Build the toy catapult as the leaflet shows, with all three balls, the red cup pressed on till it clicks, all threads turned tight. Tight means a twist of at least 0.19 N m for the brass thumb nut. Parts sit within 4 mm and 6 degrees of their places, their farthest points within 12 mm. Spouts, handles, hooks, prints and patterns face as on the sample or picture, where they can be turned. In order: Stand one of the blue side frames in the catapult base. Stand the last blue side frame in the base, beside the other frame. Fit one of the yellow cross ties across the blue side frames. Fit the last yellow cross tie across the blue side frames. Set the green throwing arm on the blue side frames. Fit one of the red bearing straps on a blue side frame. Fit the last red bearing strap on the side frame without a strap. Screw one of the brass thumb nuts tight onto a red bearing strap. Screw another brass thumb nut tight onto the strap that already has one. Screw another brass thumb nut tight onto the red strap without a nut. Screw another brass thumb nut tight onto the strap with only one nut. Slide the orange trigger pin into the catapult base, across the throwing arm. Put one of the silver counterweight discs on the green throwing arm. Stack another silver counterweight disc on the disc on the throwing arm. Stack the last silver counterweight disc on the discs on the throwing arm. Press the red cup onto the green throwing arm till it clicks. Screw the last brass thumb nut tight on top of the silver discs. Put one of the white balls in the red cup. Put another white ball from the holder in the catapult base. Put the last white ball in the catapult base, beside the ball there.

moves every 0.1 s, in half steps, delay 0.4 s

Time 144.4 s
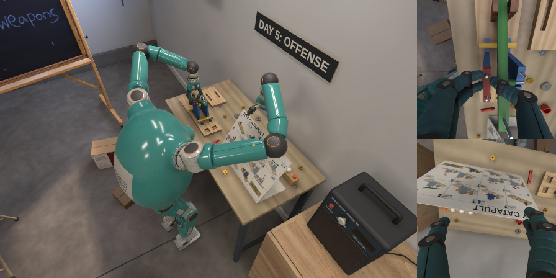C548 R567714471500600500437500577126t500425646i512574647m488574647e564679400 L480757566502600499591499542009t500514645i512487646m488488646e408679575

L500498500t500502500i500499500m500499500
L500496500t500503500i500497500m500497500
L500484500t500503500i500496500m500496500
L497472497500502500500t500502500
L489468482500510500500m500496500
L479472463500520500500t500501500
L470486440500534500500
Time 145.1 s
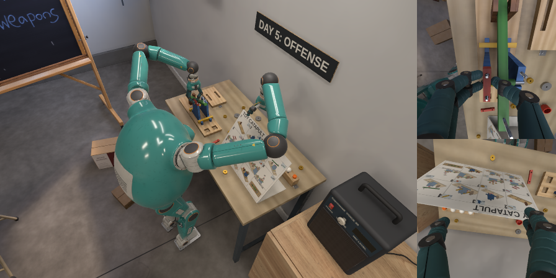C548 R567714471500600500437500577126t500425646i512574647m488574647e564679400 L480757566501600499591499542014t500517645i512485646m488486646e408679575

L470502422500544500500e495490496
L496522415502552501500i500499500e534492500
L529536417502554501500e577500505
L549546421499554502500e602508503
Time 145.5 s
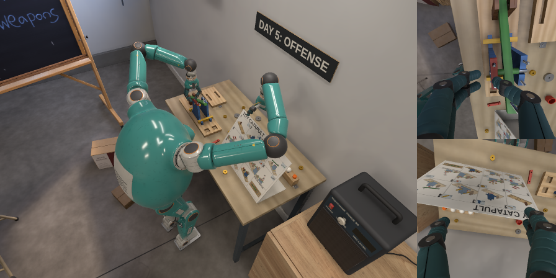C548 R567714471500600500437500577126t500425646i512574647m488574647e564679400 L477751560502600499595499532019t500519645i512482646m488482646e405677574

L558550426500552500500
L563548430500550500500
L561550429500548500500
L561550429500548500500
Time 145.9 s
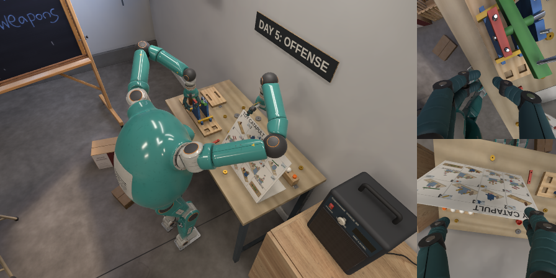C548 R567714471500600500437500577126t500425646i512574647m488574647e564679400 L478756542501600500600499494020t500519645i512482646m488482646e411676574

L563550430500550500500e605530466
L561550431500550500500e599530458
L558550432500548500500e591536455
L551552441500540500500e576542457
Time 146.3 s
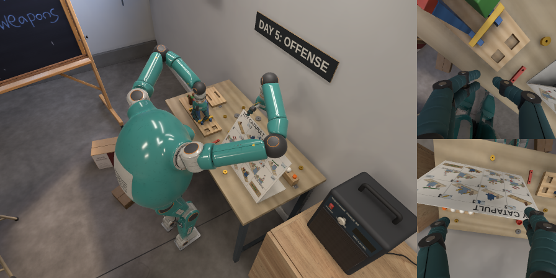C548 R567714471500600500437500577126t500425646i512574647m488574647e564679401 L492767526500600501590500457020t500519645i512482646m488482646e436680572

L542552451498534499500e561542463
L525546474498520499500
L508536491
L501518498
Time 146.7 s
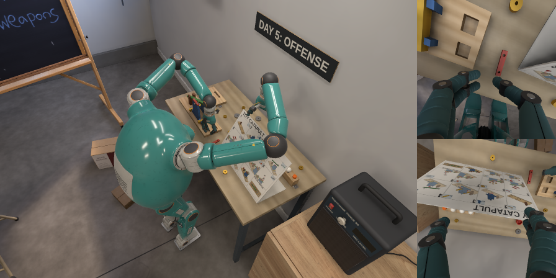C548 R567714471500600500437500577126t500425646i512574647m488574647e564678400 L505778512499600501569502428020t500519645i512482646m488482646e459688563

L498506499500500500500
hold
hold
L502510501t500502500i500498500m500498500
